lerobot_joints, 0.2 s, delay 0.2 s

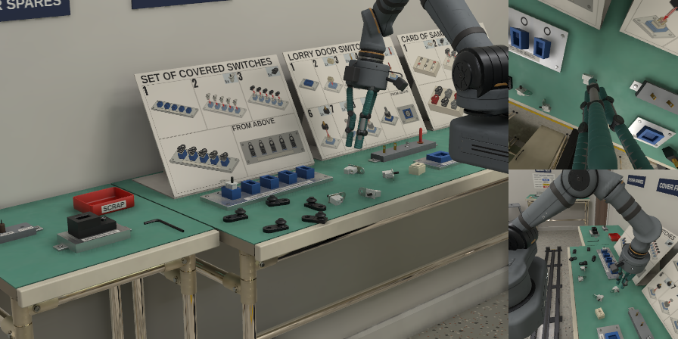R joints -83 102 43 88 -1 66 -109, 470 103 70, -2 27 -96, 88 -45 -15, 16. Torso joints 719. Base. Camera -892 1603 601, 73 -63 -28, -66 -75 -2
{"j1.pos": -83.4, "j2.pos": 101.7, "j3.pos": 43.3, "j4.pos": 87.9, "j5.pos": -0.9, "j6.pos": 66.1, "j7.pos": -108.7, "grip.pos": 12, "t1.pos": 719.3, "forward.pos": 0.0, "left.pos": 0.0, "turn_left.pos": 0.0}

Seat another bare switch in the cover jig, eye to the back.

{"j1.pos": -84.4, "j2.pos": 103.4, "j3.pos": 44.1, "j4.pos": 85.8, "j5.pos": -3.6, "j6.pos": 67.0, "j7.pos": -112.6, "grip.pos": 13, "t1.pos": 719.5, "forward.pos": 0.0, "left.pos": 0.1, "turn_left.pos": 0.0}
